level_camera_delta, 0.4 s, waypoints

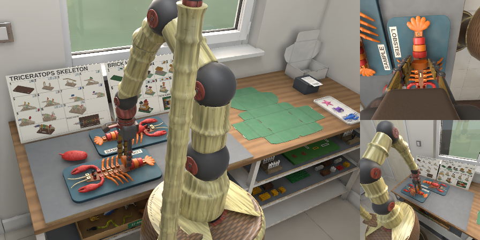R -136 918 1061, 0 100 0, 48 0 -88, 49. Base. Camera 1000, 5 56 83, 100 -9 0

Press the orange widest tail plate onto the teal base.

R500508498501500500490 B500500500
